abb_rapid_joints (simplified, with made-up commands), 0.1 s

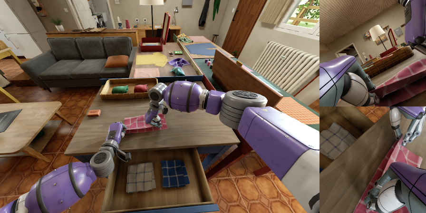R joints 96 17 -90 72 80 -72 -38, 515 -31 827, 4 -46 -89, -6 89 -46, 0, tips 14 43 124, 23 47 125, 3 52 128, -13 47 122. L joints 38 47 -57 113 -43 -52 98, 506 157 828, 62 -10 -78, -79 -6 -62, 0, tips 13 -40 125, 19 -49 125, 4 -49 126, -13 -47 122. Torso joints 444. Base. Head -5 45. Camera 162 -7 1330, 70 -6 -71, -9 -100 0
T_ROB_R: MoveAbsJ [95.6,16.8,-89.8,72.3,79.9,-71.7,-38.3], v10, fine, tool0;
T_ROB_R: g_MoveTo 0.0;
T_ROB_R: Set_thumb [13.7,42.5,124.1];
T_ROB_R: Set_index [22.6,47.1,124.6];
T_ROB_R: Set_middle [3.5,51.7,128.1];
T_ROB_R: Set_ring [-12.7,46.8,121.5];
T_ROB_L: MoveAbsJ [38.3,47.2,-57.1,112.7,-42.7,-51.5,98.2], v10, fine, tool0;
T_ROB_L: g_MoveTo 0.0;
T_ROB_L: Set_thumb [13.4,-39.7,125.1];
T_ROB_L: Set_index [18.8,-49.2,125.1];
T_ROB_L: Set_middle [4.2,-49.3,125.8];
T_ROB_L: Set_ring [-12.8,-47.2,121.9];
Set_torso [443.6];
Set_base [0.0,0.0,0.0];
Set_head [-5.0,45.0];

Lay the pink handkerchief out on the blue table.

T_ROB_R: MoveAbsJ [93.0,20.9,-86.2,74.0,83.2,-67.8,-42.9], v200, fine, tool0;
T_ROB_R: g_MoveTo 0.5;
T_ROB_R: Set_thumb [16.5,59.2,117.5];
T_ROB_R: Set_index [20.1,38.0,120.1];
T_ROB_R: Set_middle [4.5,41.4,122.9];
T_ROB_R: Set_ring [-12.7,47.5,122.0];
T_ROB_L: MoveAbsJ [38.3,47.3,-57.0,112.7,-42.6,-51.4,98.2], v20, fine, tool0;
T_ROB_L: Set_thumb [16.5,-60.1,117.2];
T_ROB_L: Set_index [19.6,-37.5,120.4];
T_ROB_L: Set_middle [4.7,-42.4,122.1];
T_ROB_L: Set_ring [-12.8,-47.7,121.9];
Set_head [-5.0,45.2];
